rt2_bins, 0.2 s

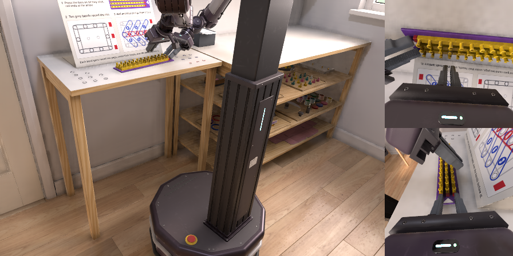R 430 -121 820, 0 82 -57, 100 0 1, 27. L 459 -35 855, 67 0 -74, 1 100 1, 7. Base. Camera -565 760 1216, 58 -63 -51, -71 -70 7

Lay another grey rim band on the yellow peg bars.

0 128 128 128 128 128 128 192 124 160 130 135 128 128 223 128 128 128
